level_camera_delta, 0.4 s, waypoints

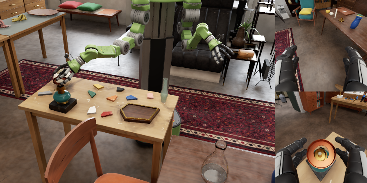R -460 723 1365, -77 53 -35, -41 0 91, 76, tips 19 -46 146, 18 46 147, -18 48 147, -18 -48 146. L 600 662 1571, 58 58 -57, -70 1 -71, 126, tips 18 74 147, 18 -74 147, -18 -74 147, -18 74 147. Base. Camera 1713, 1 51 86, 100 -2 0

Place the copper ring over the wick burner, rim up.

R499515493500499499501t500500500i500500500m500487501r500513501 L500500500500500500500 B500500500
